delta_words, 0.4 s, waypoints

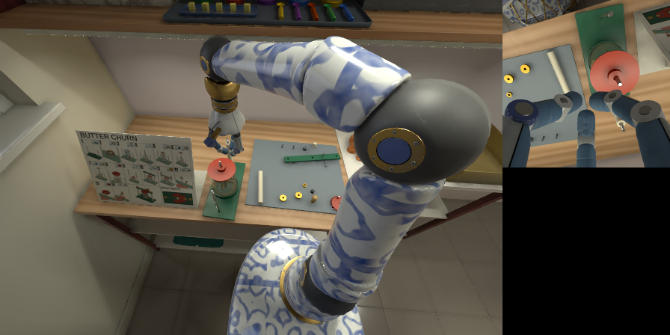R -62 424 369, -1 100 -2, -65 1 76, 9, tips 0 -13 146, 11 6 146, -11 6 146. Base. Camera 737, 0 81 58, 100 0 0

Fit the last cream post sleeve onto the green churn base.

R right 2 down 8 tipaway 0 open 3t500499500i502501501m498501501 B500500500
